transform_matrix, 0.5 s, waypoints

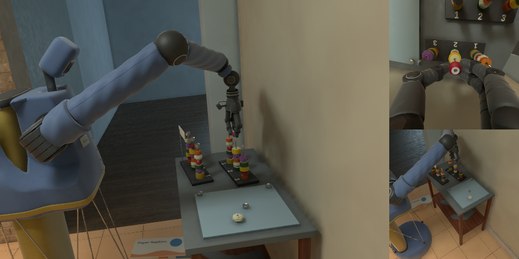R 833 110 222, 0 -1 -100, -16 99 -1, 21, tips 0 -22 176, 15 21 178, -15 22 178. Base. Camera 556 -1371 736, 5 95 -31, 99 -8 -9
matrix: -0.988 -0.156 0.002 0.833 -0.156 0.988 -0.008 0.110 -0.001 -0.008 -1.000 0.222; gripper: 0.021; thumb: 0.000 -0.022 0.176; index: 0.015 0.021 0.178; middle: -0.015 0.022 0.178
base: 0.000 0.000 0.000

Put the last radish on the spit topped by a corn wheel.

matrix: -0.988 -0.156 0.001 0.835 -0.156 0.988 -0.008 0.109 0.000 -0.008 -1.000 0.195; gripper: 0.006; thumb: 0.000 -0.015 0.174; index: 0.015 0.016 0.176; middle: -0.015 0.016 0.176
